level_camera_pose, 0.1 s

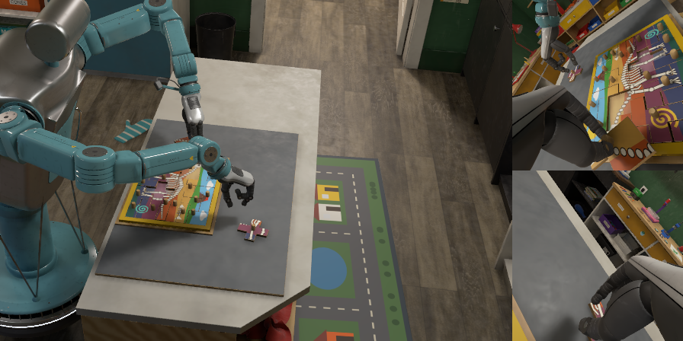R 19 1198 1409, -2 100 0, 97 2 25, 13, tips 15 27 124, 15 67 126, 7 44 72. L -125 1187 1687, 0 100 1, -44 -1 90, 1, tips 15 -35 125, 16 -57 126, 7 -44 68. Base. Camera 1271, 4 61 79, 100 -6 0
R505799602498600500597502525013t500500500i500500500m500500500 L469797672500600501456499590001t500500500i500500500m500500500 B500500500

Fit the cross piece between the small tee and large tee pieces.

R512800596499600499595501533013m499500502 L470797665500600500430500571000t501495499i501506498
